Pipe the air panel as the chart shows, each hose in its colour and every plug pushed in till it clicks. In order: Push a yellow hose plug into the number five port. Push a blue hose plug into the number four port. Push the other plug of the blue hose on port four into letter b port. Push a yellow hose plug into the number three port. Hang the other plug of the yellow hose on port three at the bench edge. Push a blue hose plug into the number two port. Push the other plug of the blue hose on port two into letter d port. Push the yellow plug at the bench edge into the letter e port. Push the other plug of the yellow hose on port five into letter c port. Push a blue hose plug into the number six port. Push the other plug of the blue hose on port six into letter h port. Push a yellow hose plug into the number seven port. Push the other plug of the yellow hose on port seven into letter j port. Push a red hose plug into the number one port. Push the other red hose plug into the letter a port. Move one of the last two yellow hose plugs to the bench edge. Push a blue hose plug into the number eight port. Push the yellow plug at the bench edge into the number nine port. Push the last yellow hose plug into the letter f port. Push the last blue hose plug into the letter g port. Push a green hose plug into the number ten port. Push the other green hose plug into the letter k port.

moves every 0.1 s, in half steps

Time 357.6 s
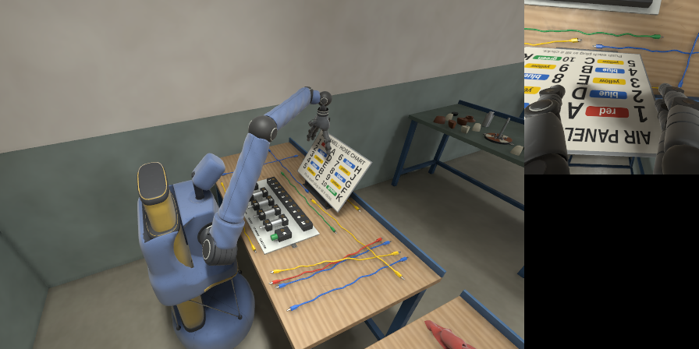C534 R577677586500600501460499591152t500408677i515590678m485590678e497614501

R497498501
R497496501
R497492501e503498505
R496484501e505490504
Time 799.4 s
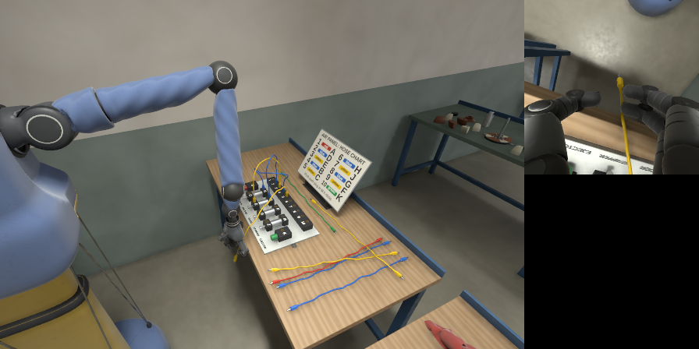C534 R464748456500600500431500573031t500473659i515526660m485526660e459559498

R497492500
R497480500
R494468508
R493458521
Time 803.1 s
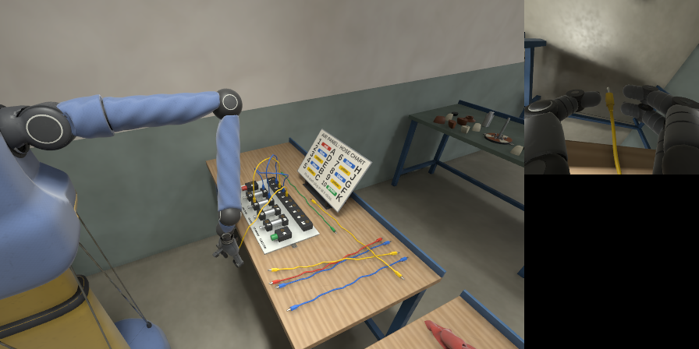C534 R457764457499598519432485572031t500473659i515526660m485526660e463583493

hold
hold
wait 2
R506508506500500503500
R514518511497502506500
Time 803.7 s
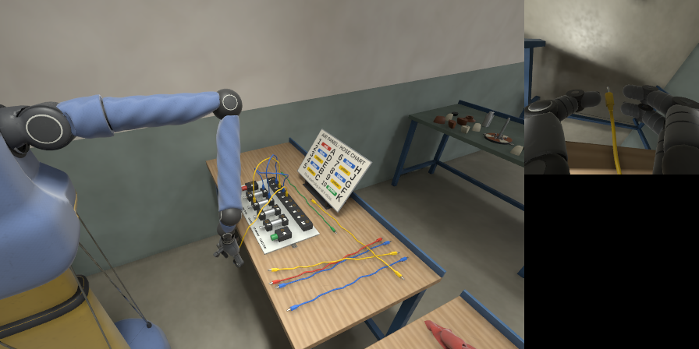C534 R457764458499598519432485572031t500473659i515526660m485526660e463583493

R520522517493502507500
R518518518490502507500
R514512517493500504500
R510508513497500503500
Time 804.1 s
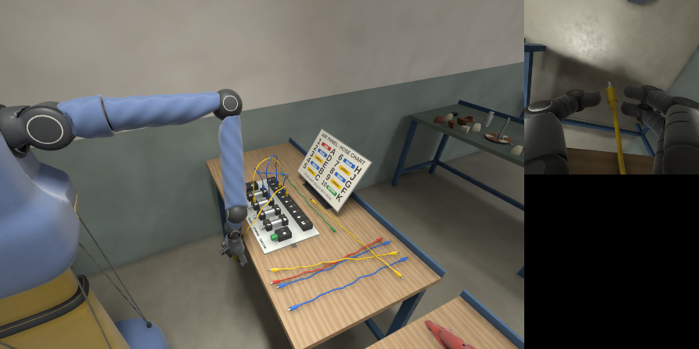C534 R461769461494599515433485573031t500473659i515526660m485526660e462583494

hold
hold
hold
Rt500505500i500496500m500496500
R500498500t500506500i500495500m500495500
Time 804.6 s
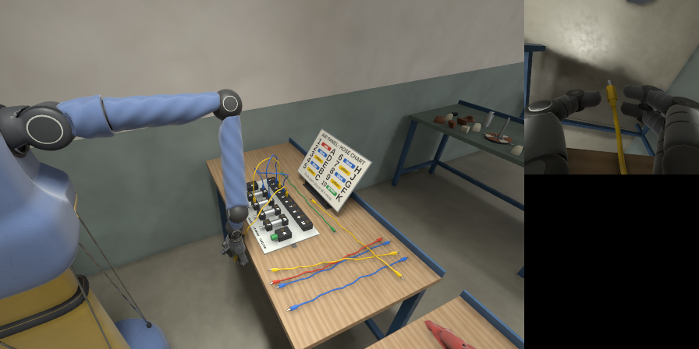C534 R462769462493599514434485573029t500474659i515525660m485525660e462584494

Rm500495500
Rt500503500i500495500m500495500
Rt500502500i500495500m500495500
Rt500502500i500495500m500495500
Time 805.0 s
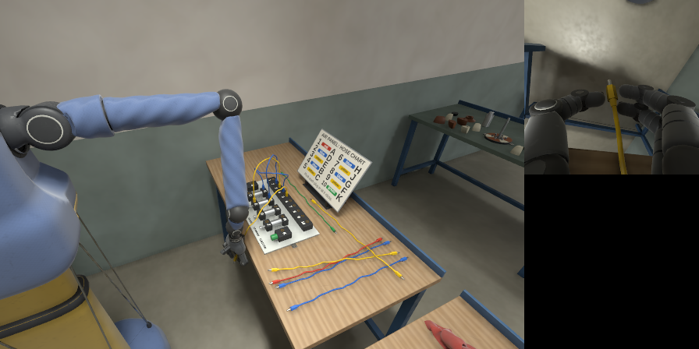C534 R462769462493599514434485573017t500479659i515519660m485519660e462584494

Rt500503500i500495500m500495500
Rt500504500i500495500m500495500
Rt500504500
Rt500504500
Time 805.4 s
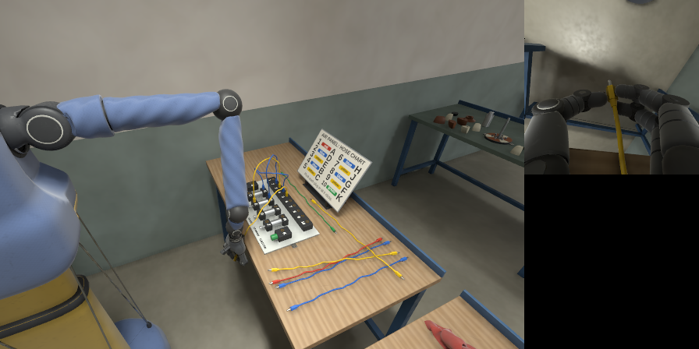C534 R462769462493599514434485573008t500483659i515514660m485513660e462584494

Rt500503498i500497499m500498499
Rt500510493i500491495m500492496
Rt500515489i500485491m500487492
Rt500512492i500487493m500491495
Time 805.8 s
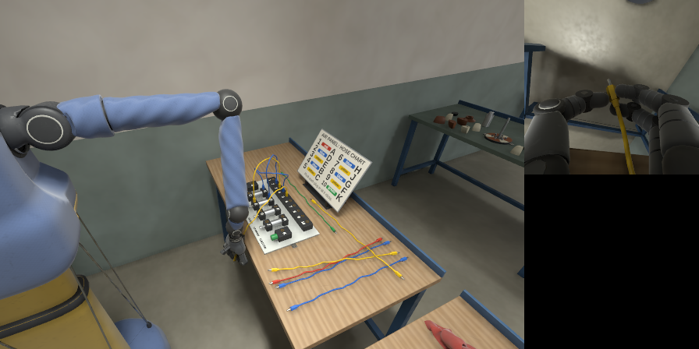C534 R462769462493599514434485573003t500485658i515514660m485508658e462584494

Rt500510495i500488495m500497500
Rt500507496i500490496m500501502
Rt500505498i500492497m500503503
Rt500504498i500492497
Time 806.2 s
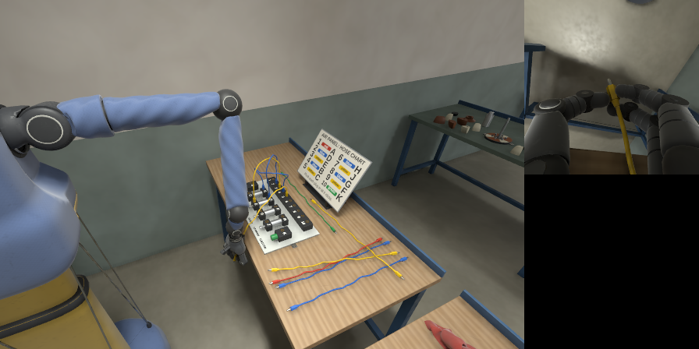C534 R462769462493599514434485573001t500486658i515514661m485504657e462584494

Rt500503499i500493498m500503502
Rt500502499i500494498m500503501
Rt500502499m500503501
Ri500495498
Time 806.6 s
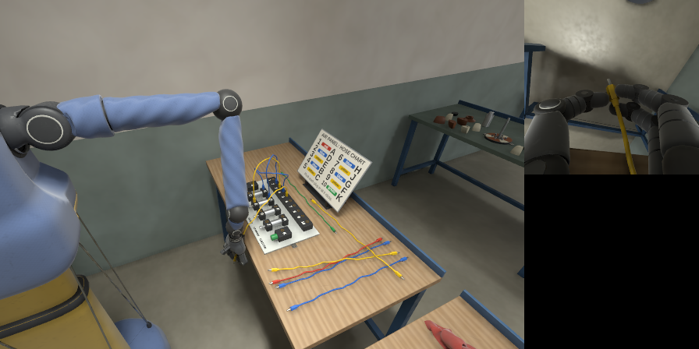C534 R462769462493599514434485573003t500485659i515514661m485507659e462584494

Rt500502499
hold
Rt500501499
Rm500501501
Ri500496499
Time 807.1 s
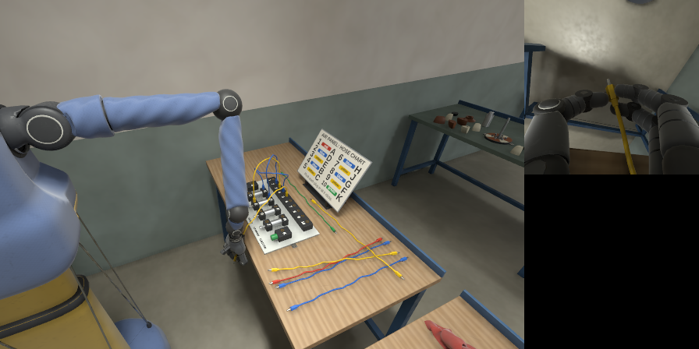C534 R462769462493599514434485573004t500484659i515513661m485509659e462584494

hold
R499490499
R496474499
R496452499499502499500
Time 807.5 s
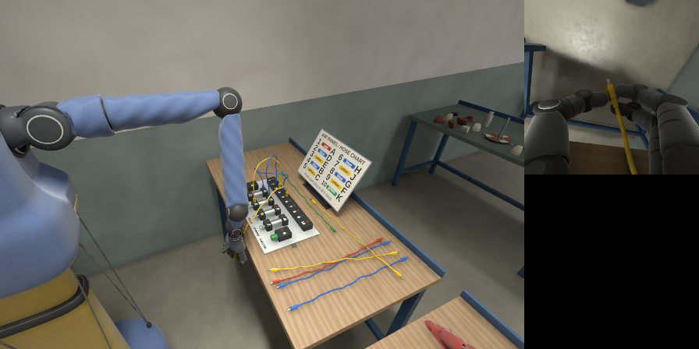C534 R462766462494599514434485573005t500484659i515513662m485509660e462582494

R494432497500504497500
R494412500501506496500
R494396500500510494500e492408506
R497384506500512494500e484396510
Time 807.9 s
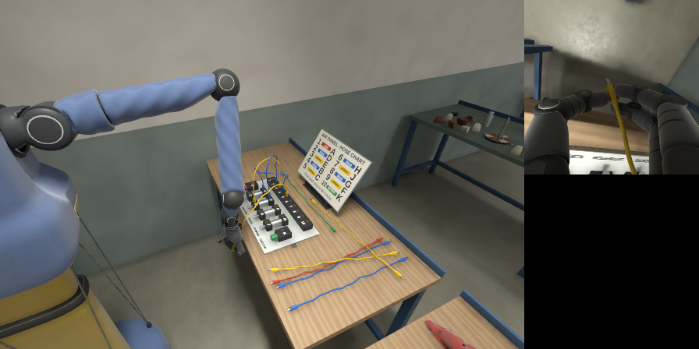C534 R461748462499599514438488577005t500484659i515513662m485509660e461566496

R500380508500512494500e480390506
R503382511500514494500e473388510
R506384517501516493500
R510386524501516493500
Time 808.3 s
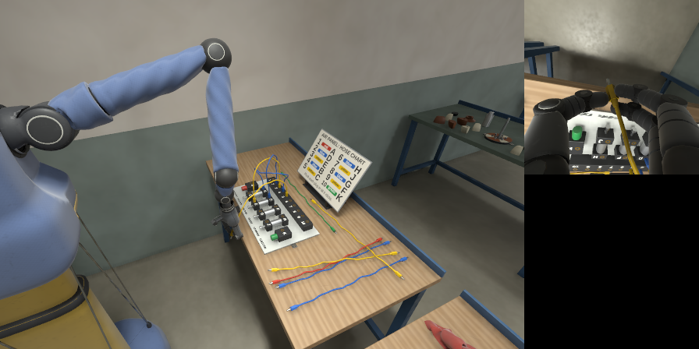C534 R463723465505599515445491583005t500484659i515513662m485509660e455541498

R517388534501516493500
R520394545501516490500
R521400555501516490500
R520408565503518492500
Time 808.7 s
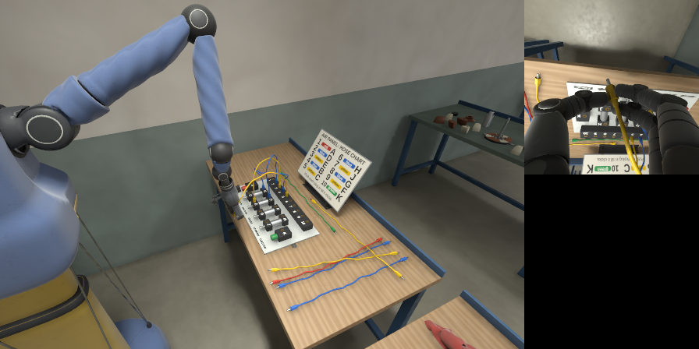C534 R467702475514598515455493589005t500484659i515513662m485509660e444517499

R520414574503518492500
R516422581504518490500
R510428589503518489500
R504436595504518490500e439444521
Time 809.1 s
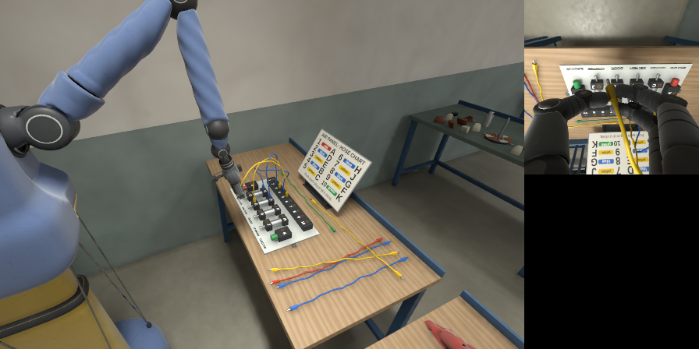C534 R470687493522596514467494594005t500484659i515513662m485509660e431498500

R500444602506518489500
R494456605506518489500
R489470610506516489500e459484533
R487490609506516489500e472504542
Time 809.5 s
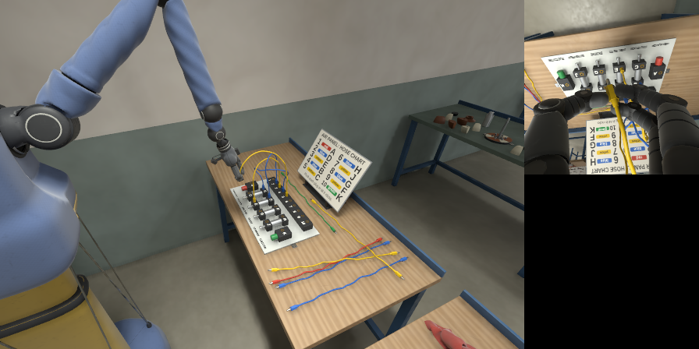C534 R469679515531594515478492597005t500484659i515513662m485509660e419489506

R487510609507516490500e487526547
R490534603507516490500e506548551
R497556593507514490500e524572552
R508574579507514490500e540590548
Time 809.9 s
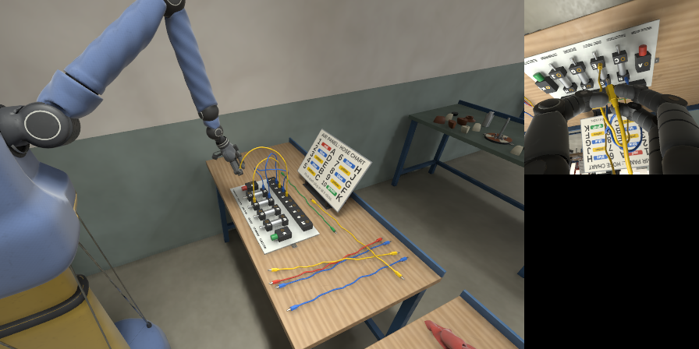C534 R468688537539591514489489599005t500484659i515513662m485509660e418497516

R521588564506512492500e554606540
R528596551507512493500e561616530
R530600538507510493500e565622520
R527598527507508493500e564620510
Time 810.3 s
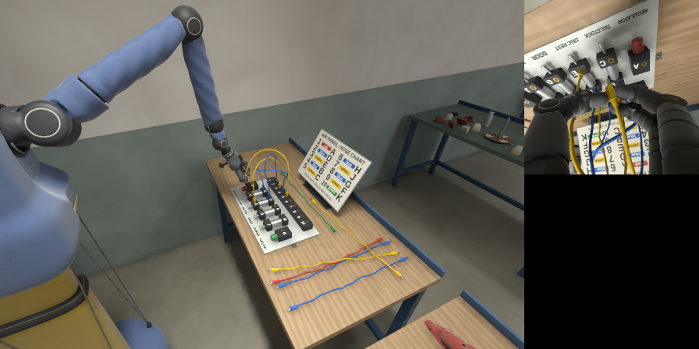C534 R474708548544589514497486599005t500484659i515513662m485509660e429518522

R520586514504506493500e557612503
R513570504504504496500e547592496
R506550500503502497500
R500530497
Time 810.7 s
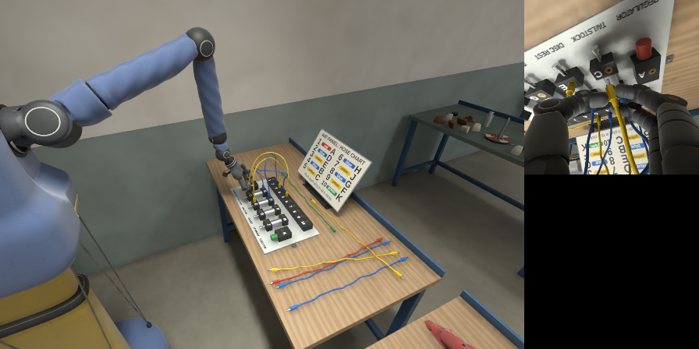C534 R477722550547587514500484599005t500484659i515513662m485509660e437535522

R499510499
R499500496
hold
hold
hold
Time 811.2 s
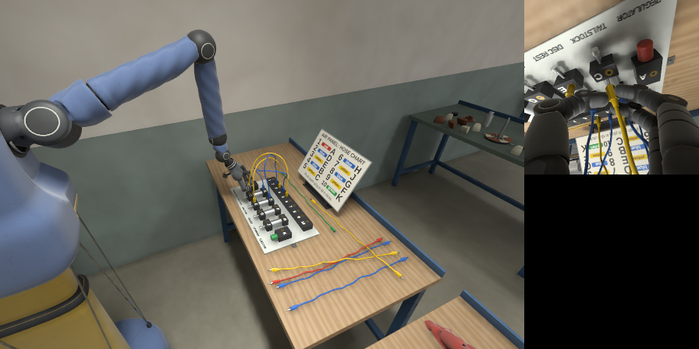C534 R477723550547587514500484599005t500484659i515513662m485509660e438537522

hold
R501496496
hold
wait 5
R496504496510500490500
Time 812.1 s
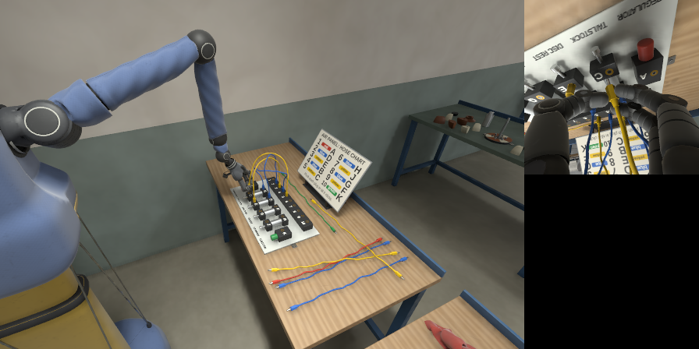C534 R477723550547587514499484599005t500484659i515513662m485509660e439537522

R493512496518500479500
R492516494523500475500
R493514499521498476500
R494508497516498484500
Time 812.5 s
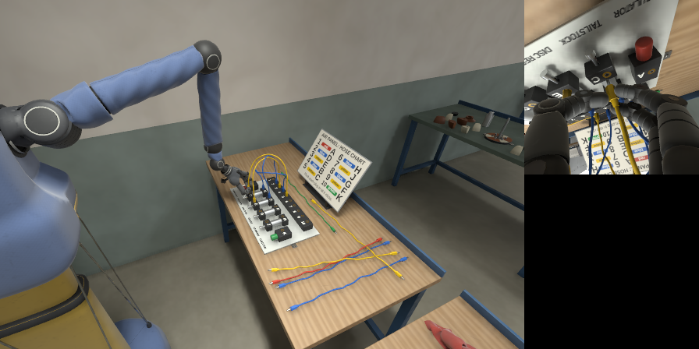C534 R477725550558578524497473596005t500484659i515513662m485509660e444547519

R496502496507500493500e511528494
Re504512499
hold
hold
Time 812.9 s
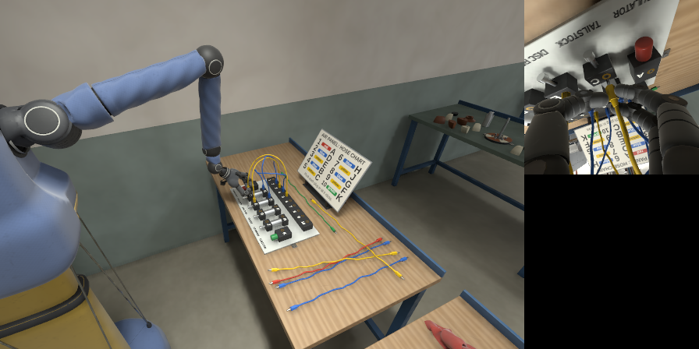C534 R476726550562574528495468595005t500484659i515513662m485509660e445549519

hold
hold
hold
R496500499501500496500
R494504497503500494500
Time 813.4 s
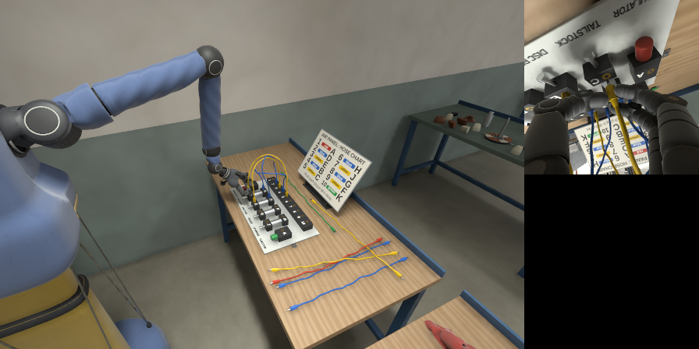C534 R476726550562573528495468595005t500484659i515513662m485509660e445550518

R497506497503500494500
R501506499
R504504499
R504504499
